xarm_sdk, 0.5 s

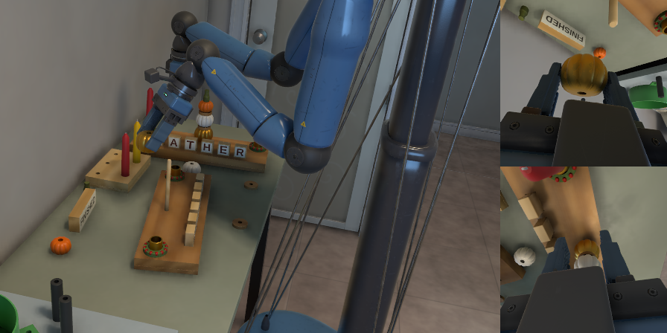R 513 -292 152, 0 0 -100, 0 -100 0, 41. L 459 143 220, 43 32 -85, -60 80 0, 56. Base. Camera 61 1308 803, 12 -88 -46, -98 -19 11
right.set_servo_cartesian([512.9, -292.2, 151.7, -179.9, 0.1, 0.1])
right.set_gripper_position(375)
left.set_servo_cartesian([459.1, 142.5, 220.1, 180.0, 32.1, -143.3])
left.set_gripper_position(506)
base.move(0.0, 0.0, 0.0)

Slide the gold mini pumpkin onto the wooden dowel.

right.set_servo_cartesian([512.9, -291.9, 151.8, -179.9, 0.1, 0.1])
left.set_servo_cartesian([443.1, 138.2, 221.1, 180.2, 32.1, -143.2])
left.set_gripper_position(453)
base.move(0.2, 0.0, 0.0)
